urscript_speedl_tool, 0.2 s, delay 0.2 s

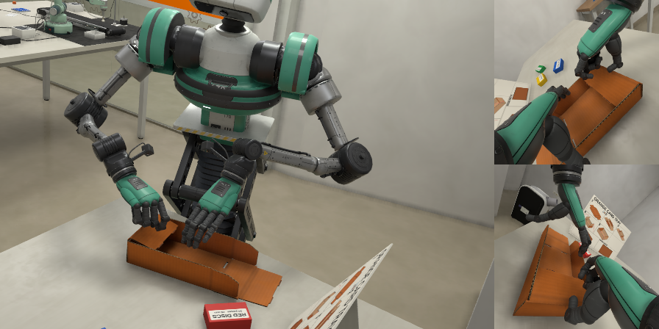R -133 702 1117, 18 97 -16, 75 -24 -62, 22, tips 17 21 107, 17 73 108, 7 43 74, -10 40 66, -22 40 59. L -2 695 1133, -3 100 4, 52 -2 85, 96, tips 15 37 106, 21 -129 107, 4 -130 108, -13 -130 105, -30 -124 84. Base. Camera 772, 6 41 91, 99 -14 0

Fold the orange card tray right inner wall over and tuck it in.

speedl(in_tool([0.000, 0.000, 0.000, 0.00, 0.00, 0.00]), a=5) # right
rq_move(174) # right
set_thumb([-0.006, 0.002, -0.009]) # right
set_index([0.000, 0.000, 0.000]) # right
set_middle([0.000, 0.000, 0.000]) # right
set_ring([0.000, 0.000, 0.000]) # right
set_little([0.000, 0.000, 0.000]) # right
speedl(in_tool([0.121, -0.006, 0.051, 0.00, 0.06, 0.69]), a=5) # left
rq_move(0) # left
set_thumb([0.000, 0.000, 0.000]) # left
set_index([0.000, 0.000, 0.000]) # left
set_middle([0.000, 0.000, 0.000]) # left
set_ring([0.000, 0.000, 0.000]) # left
set_little([0.000, 0.000, 0.000]) # left
set_base([0.000, 0.000, 0.00])
